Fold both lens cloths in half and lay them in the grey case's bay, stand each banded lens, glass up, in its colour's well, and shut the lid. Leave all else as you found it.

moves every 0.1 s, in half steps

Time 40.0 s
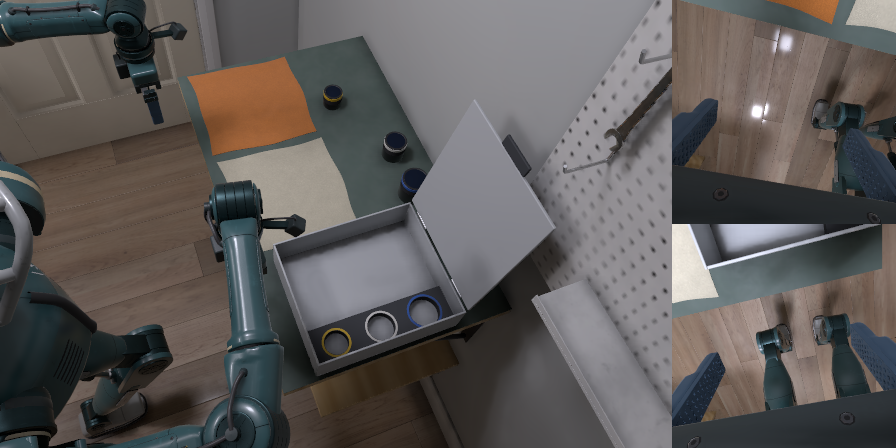C560 R477725357500600500535500406110e484677283 L423732454501600500535500406110e348687446

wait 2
L501502498
L500502496498498499500
L498504493496496499500
L500506489496496499500
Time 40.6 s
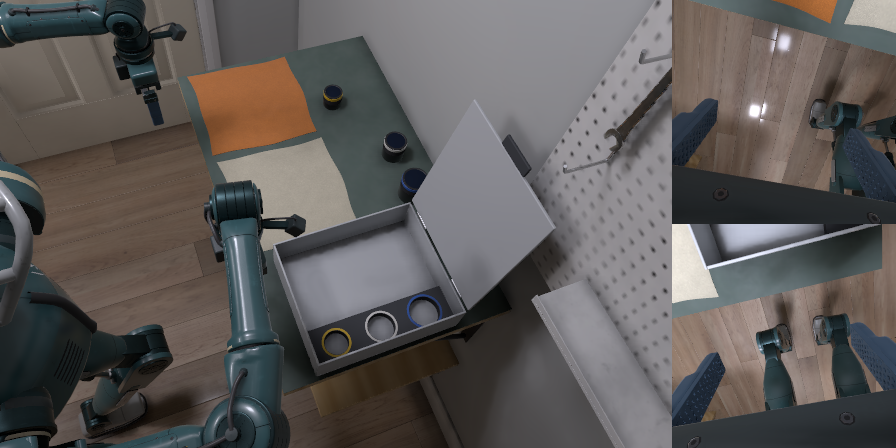C560 R477725357500600500535500406110e484677283 L422732453501600499536499407110e348688447

L501508486494496498500
L502510484493496497500e497516501
L504512480493494497500e497524503
L506512474493494497500e499526504
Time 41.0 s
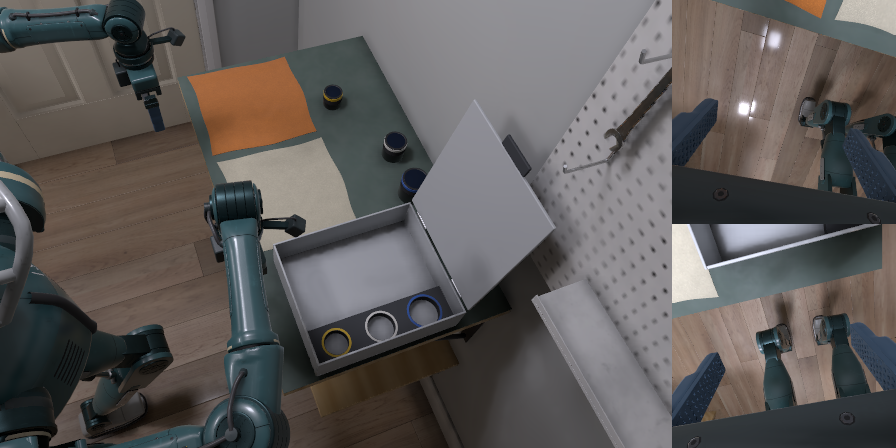C560 R477725357500600500535500406110e484677283 L423734450503600494540494408110e347692447

L508512469491496496500e499526504
L511512466491496496500e505526504
L516510461491496496500e510528508
L517510457491498496500e515526506
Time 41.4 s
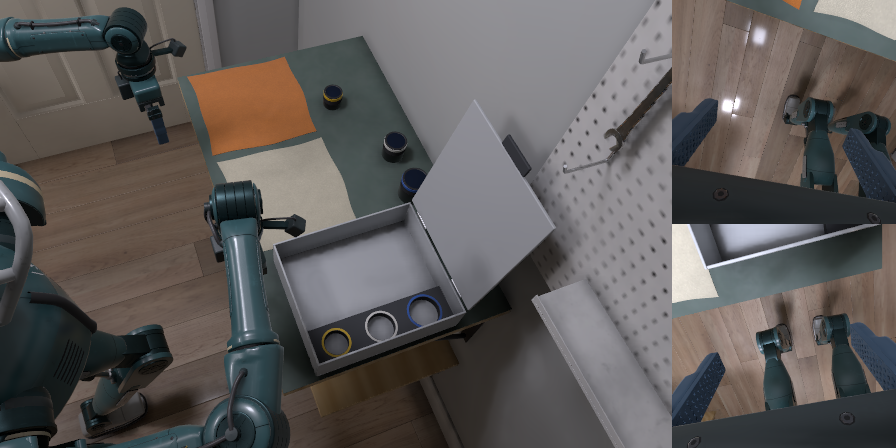C560 R477725357500600500535500406110e484677283 L425737442506599488542486410110e348697448

L518508454491500496500e515526506
L522506451490500498500e520526508
Re500494500 L523502449492500499500e527520508
Re498498499 L523500447494502500500e529514507
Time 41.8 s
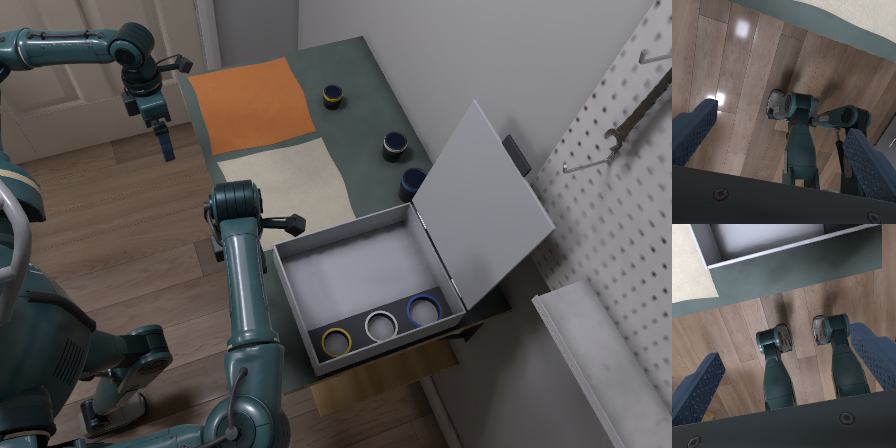C560 R477725357500600500535500406110e485677283 L429738432508598481542480412110e353702449

L522496444494504498500e531512508
L520492444496506499500e535506510
L518492445499506502500e538500508
Re500500500 L516490448501506503500e538494507
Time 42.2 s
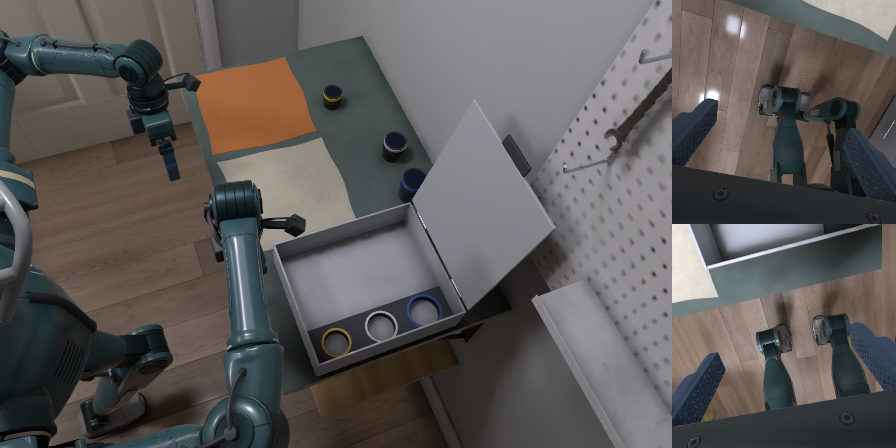C560 R477725357500600500535500406110e484677283 L434737420507598479539478411110e360704451

Re499502502 L513490451504506501500e536488506
Re500504500 L509490456506506502500e535486503
Re500500500 L505490461506504502500e533482503
L503490465507504503500e530478501
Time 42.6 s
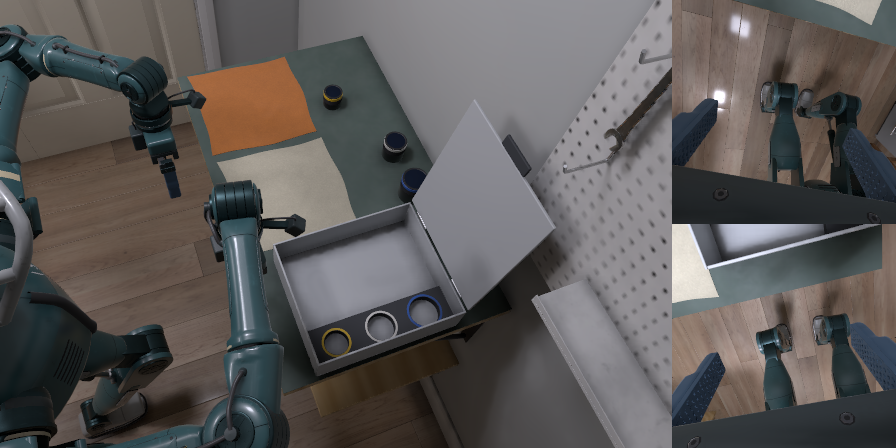C560 R477725357500600500535500406110e484677283 L436735410504598482536482408110e368701452

L499490470509504504500e529472498
L497490475510502502500e522470498
L497490480510502502500e522476498
L496492483510500502500e520476497
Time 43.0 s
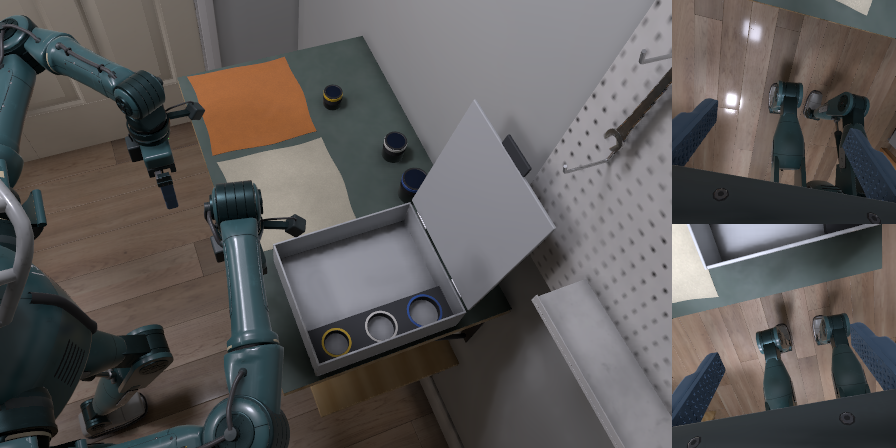C560 R477725357500600500535500406110e484677283 L435733405502599490534490407110e374695452

L494494487509500504500e516476498
L495494491509500504500e514476497
L494494493510500502500e510476497
L495496496508500501500e503480499
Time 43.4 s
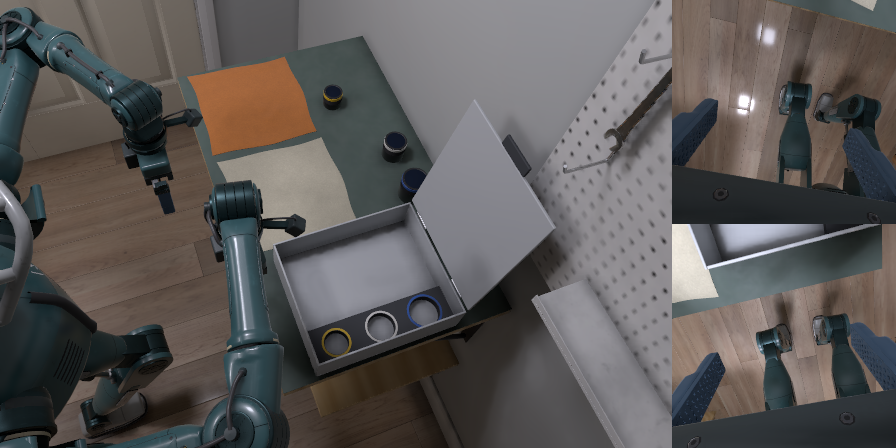C560 R477725357500600500535500406110e484677283 L434731402500600497534497406110e377690451

L496498499e501484496
L498498499502500501500
hold
hold
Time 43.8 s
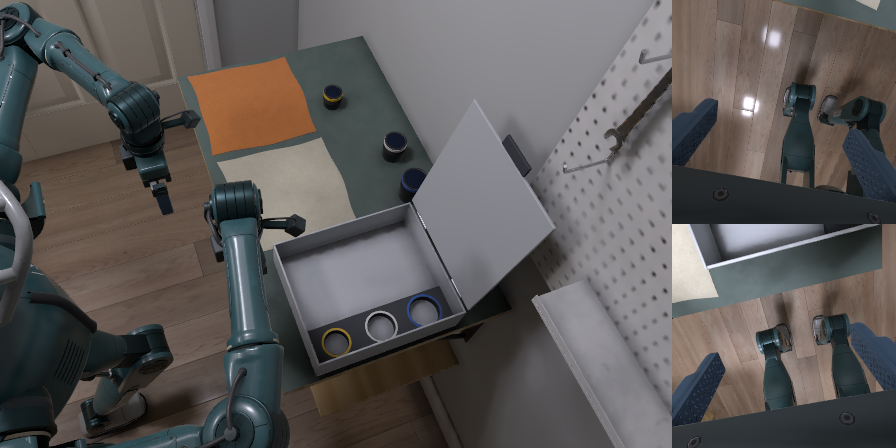C560 R477725357500600500535500406110e484677283 L433731402500600499534500406110e377688450

hold
B500501500
B501503500
B503507500
B505510500
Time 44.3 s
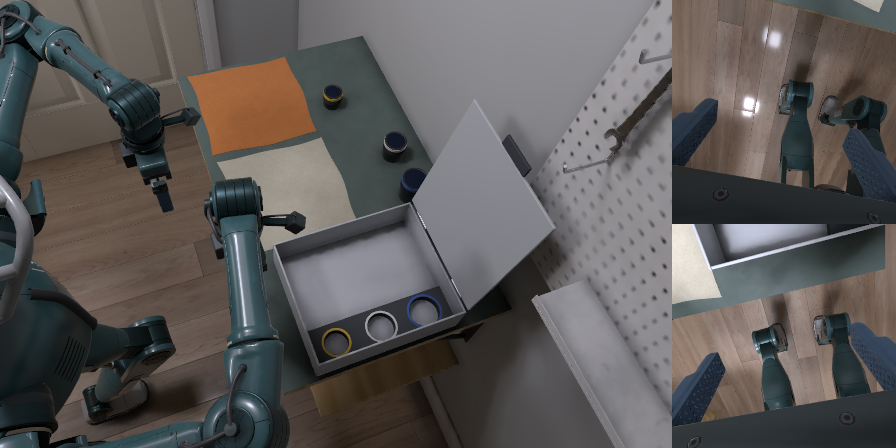C560 R477725359500600500535500406110e484677284 L434731404500600500534500406110e377688452

B506513500
B507516500
B508519500
B509522500
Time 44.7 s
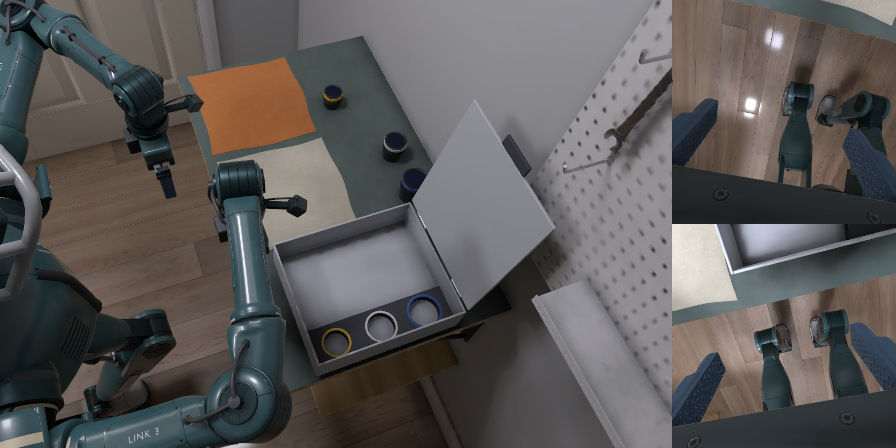C560 R478725367500600500535500406110e485677291 L434731412500600499534499406110e378688459

B510525500
B512527500
B513529500
B513531500
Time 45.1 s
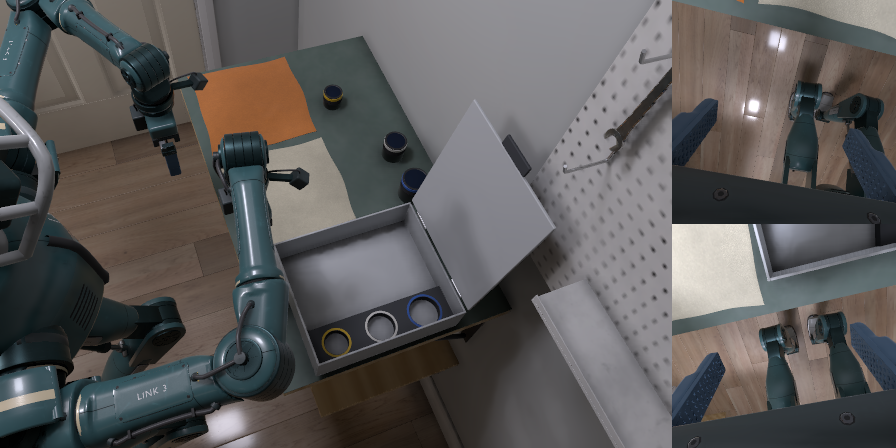C560 R478725380500600500535500406110e485677304 L435731425500600499534499406110e378688472

B514533500
B515534500
L500500500502500501500 B516536500
B516537500
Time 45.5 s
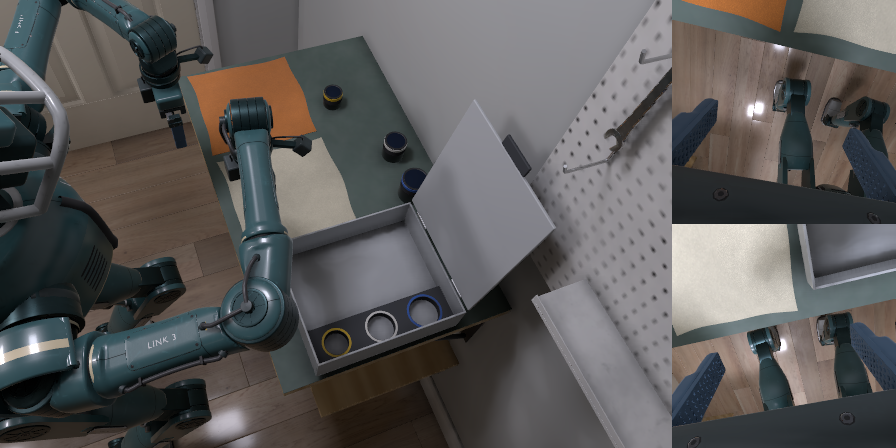C560 R479725396500600500535500406110e486677320 L436731441500600500534500406110e379688488

B516539500
B517540500
B517540500
B517540500
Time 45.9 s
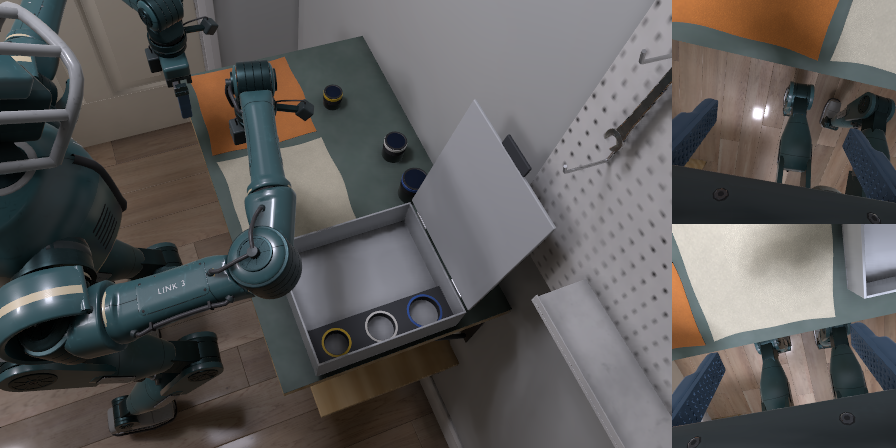C560 R480725415500600500535500406110e487677339 L436731460500600500534500406110e380688506

B517539500
B517539500
B517539500
B516538500
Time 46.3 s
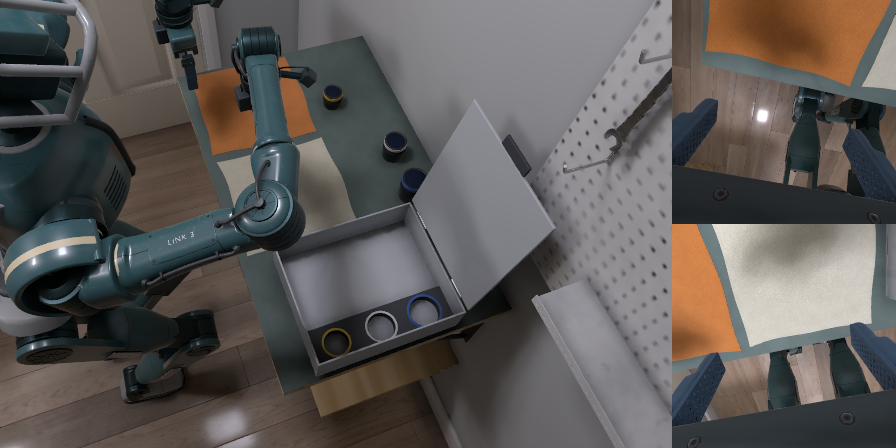C560 R481725433500600500535500406110e488677357 L437731479500600500534500406110e381688525

B515536500
B515535500
B515534500
B514532500
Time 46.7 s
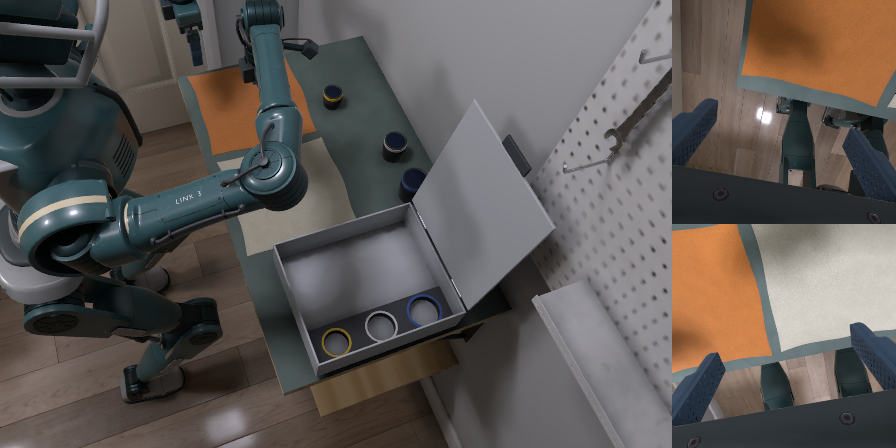C560 R482725450500600500535500406110e489677374 L438731495500600500534500406110e382688541

B513531500
B512528500
B511525500
B510523500
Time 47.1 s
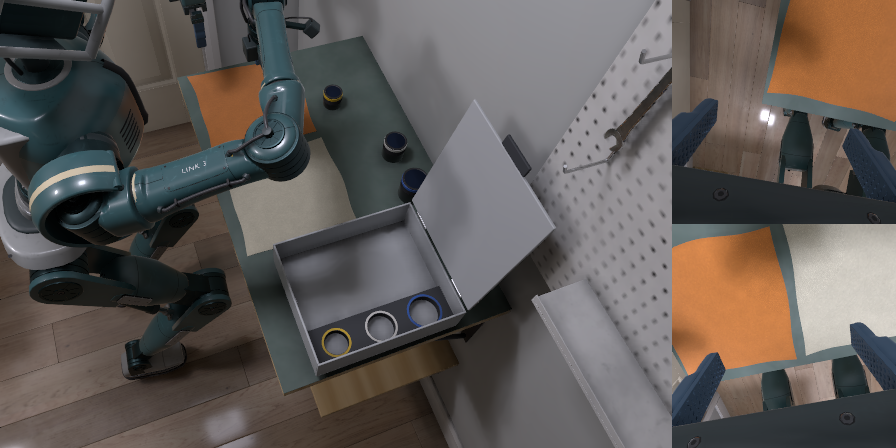C560 R482725462500600500535500406110e490677387 L439731508500600500534500406110e383688555

B509520500
B507517500
B506515500
B505512500
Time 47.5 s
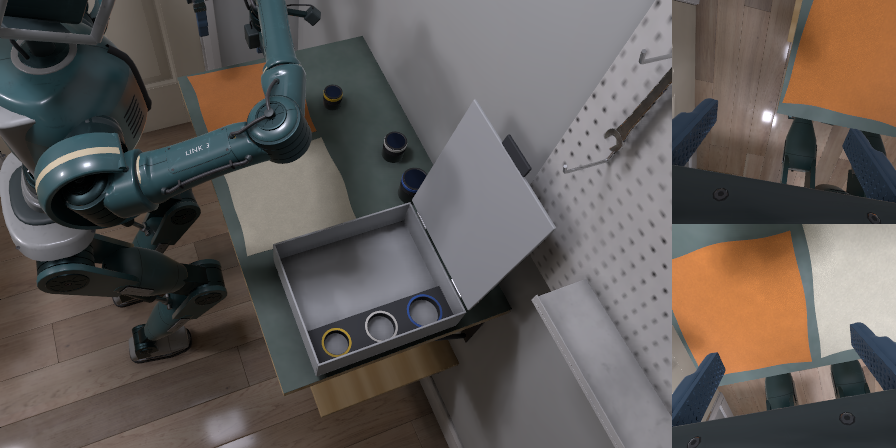C560 R483725470500600500535500406110e490677395 L439731516500600500534500406110e383688563

B504508500
B502505500
hold
hold
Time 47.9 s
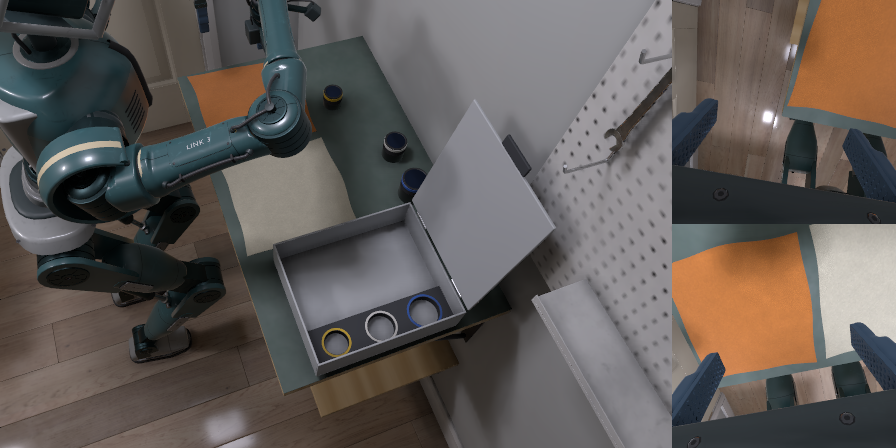C560 R483725472500600500535500406110e490677398 L439731518500600500534500406110e383688566

hold
hold
hold
R511514515500500500482 L498512482500500500482
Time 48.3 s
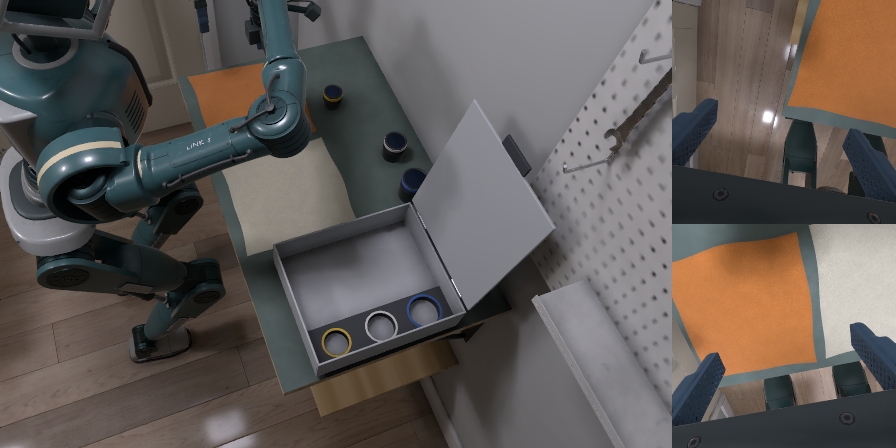C560 R483725472500600500535500406110e490677398 L439731517500600500535500406110e383688566

R524532531500502500460 L500528463500502500460
R538550545500504500460 L500542446500502500460
R543558554500504500460 L501550434500502500460
R538566556500502500460 L505556429500502500460
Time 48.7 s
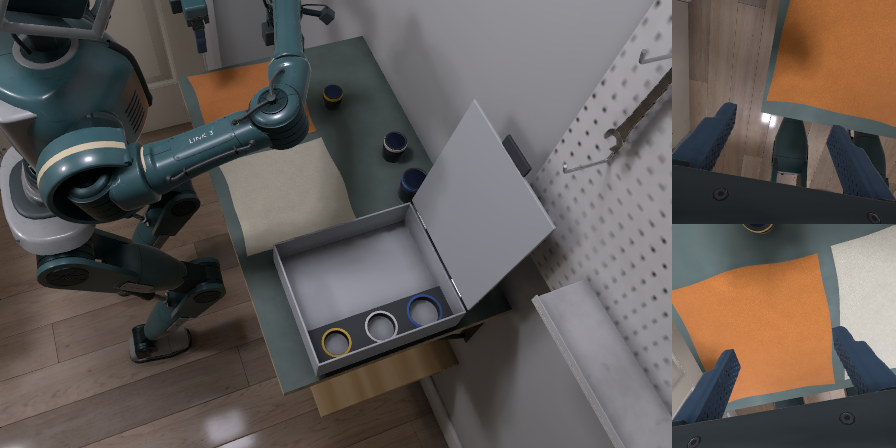C560 R491736482500600500533500406077e489683406 L439740505500600501533501406075e392687565

R528572554500502500460 L508558430498502499461
R515580549 L512562432e581504474
R504584545 L518564432
R498584538 L521566437
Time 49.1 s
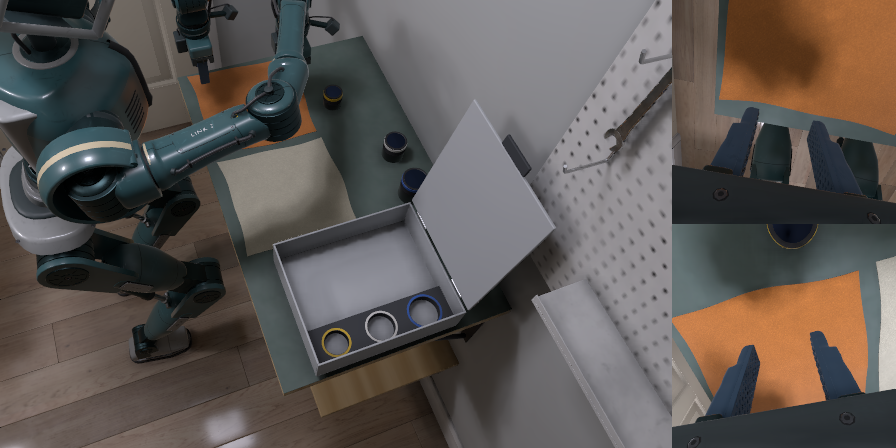C560 R494753492499600499533499405042e487692417 L442754490500600500533500405041e410688559

R495582535 L518568445
R493568527 L515560457
R494550519 L512546470
R497526507 L506524485
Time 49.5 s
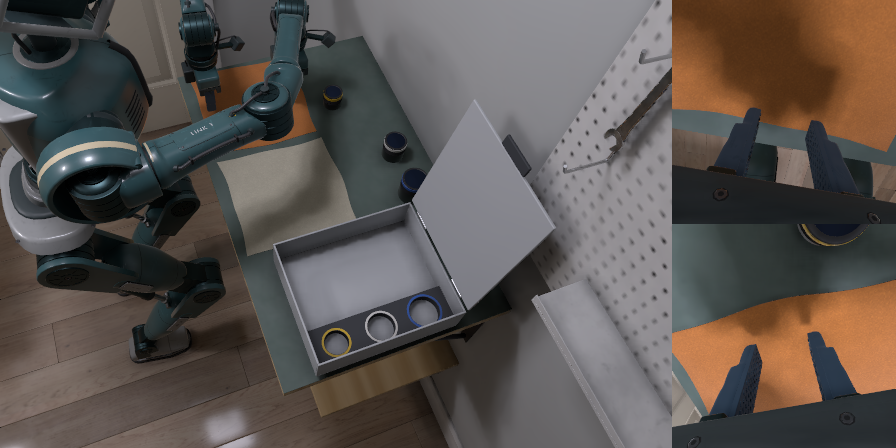C560 R492767497500600499533500405042e484701424 L445765482500600500533500405041e423695553

hold
R500500500
hold
R500502500 L500502500
R500514500 L500514500
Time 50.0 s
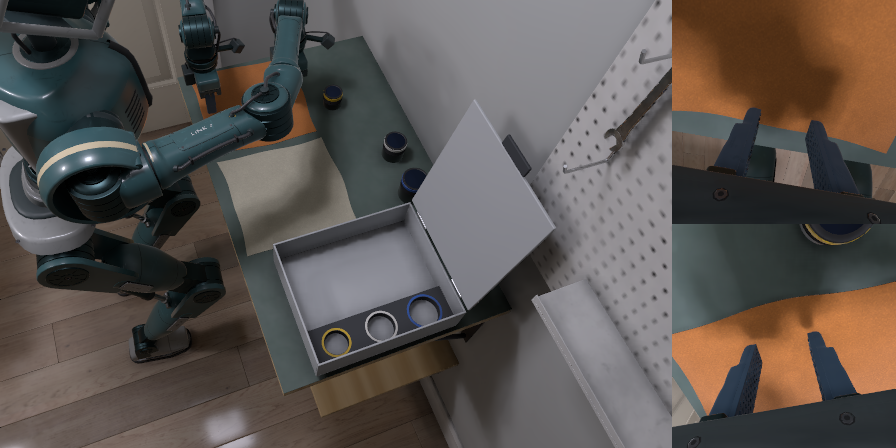C560 R492767497500600500533500405042e483701424 L445766481500600500533500406041e424696552

R502528501 L500528500
R501534503503498499500 L500534500
R499532502 L501530498501500498500
R500520500 L501520498
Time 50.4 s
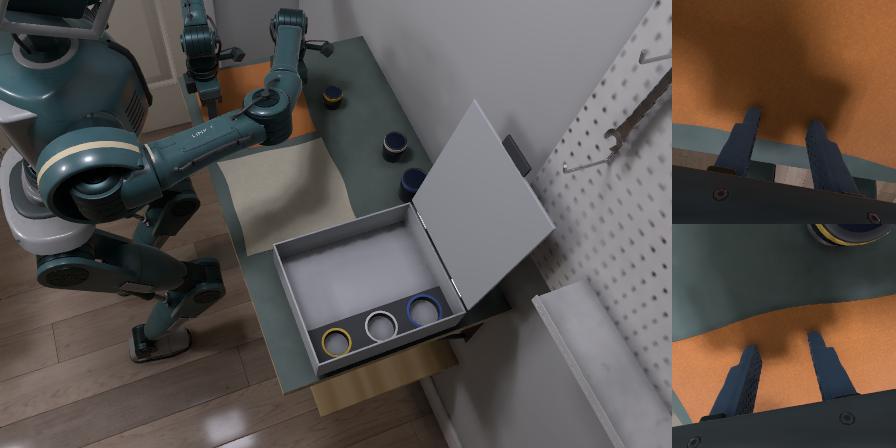C560 R493774497500600501534501406042e483705424 L445773481500600500533500406041e425699552

R500512500 L500510500
R500506500 L500506500
R500506500500500500497 L498504499
R500508500499500502496 L498504499
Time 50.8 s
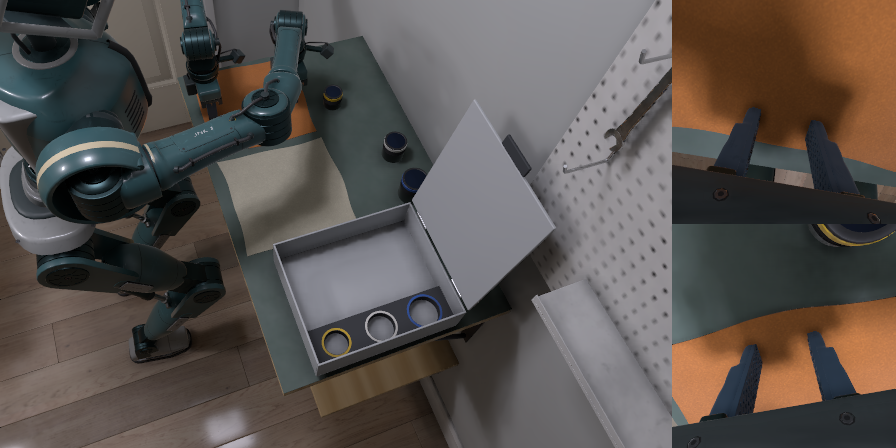C560 R493775497501600500533500406039e483705424 L445774481501600500533500406041e425700551

R500508500499500502490
hold
R500508500500500500508
hold
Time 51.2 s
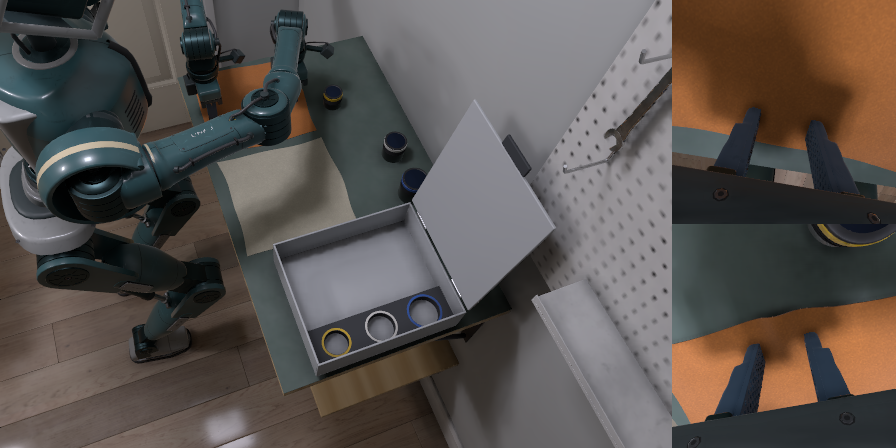C560 R493775498501600501534500406040e483706425 L445774481501600500533500406041e425700552

hold
hold
R501506498500500500490 L500504500501500503490
R501506498500500500490 L500504500501500503490
R501506498499500502490 L498504499500500500490
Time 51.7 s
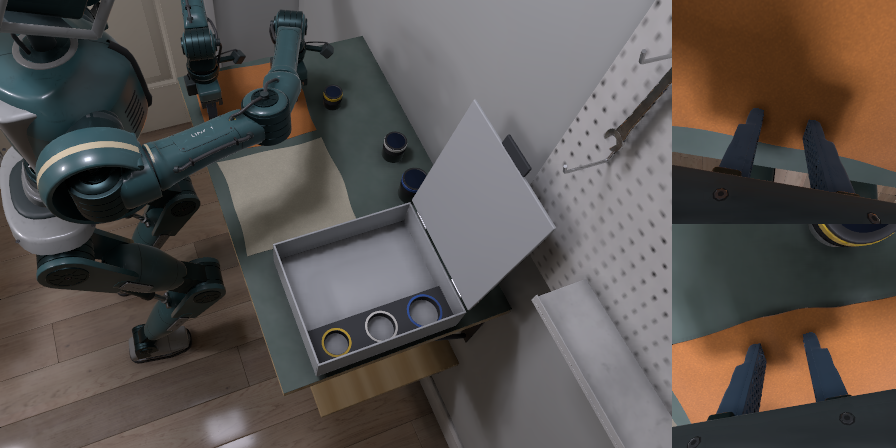C560 R493775498501600500534500406034e483705425 L445774481500600500533500406036e425700551

R500506500499500502490 L497504503500500500490
R498506499500500500490 L499504504500500500490
R500506500500500500490 L499504502502500501490
R500506500499500502490 L500504500502500501490
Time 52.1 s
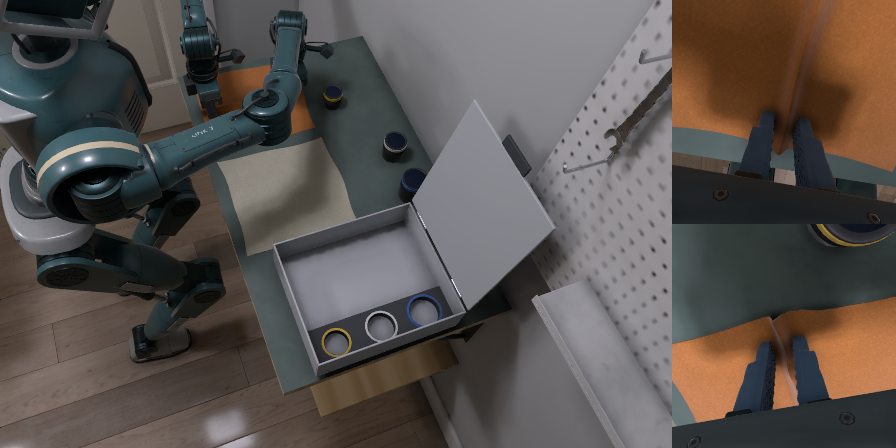C560 R493775497501600500534500406014e483705425 L445774481501600500533500406015e425700551

R500506500499500502493 L499504502499500502493
R500506500500500500494 L499504502499500502494
hold
L500504500502500501495
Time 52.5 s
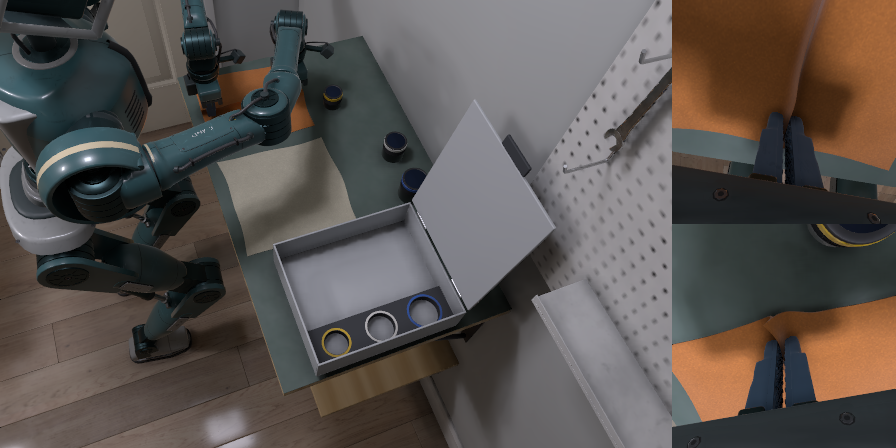C560 R493775497501600500534500406005e483705425 L445774481500600500533500406005e425700551

hold
hold
hold
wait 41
R500480500 L499480502
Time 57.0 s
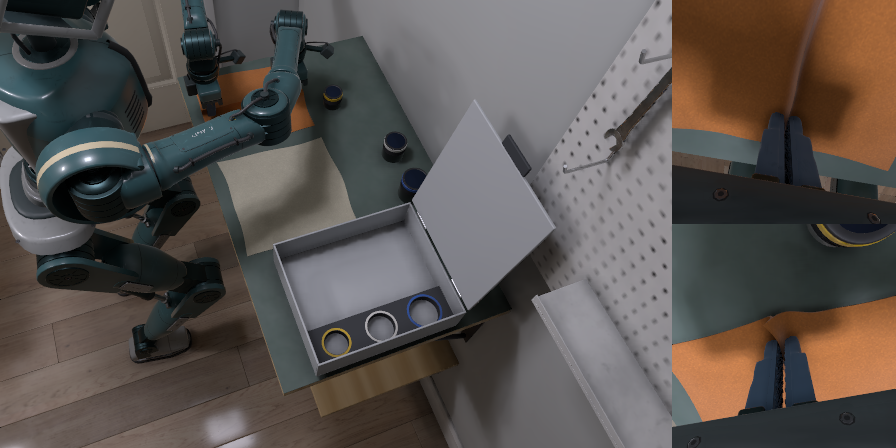C560 R493775497501600500534500406004e483705425 L445773481500600501533500406003e425700551

R500454500 L499454502
R501434498500500500495 L501436498
R504428495 L505426493
R513416490 L513414488
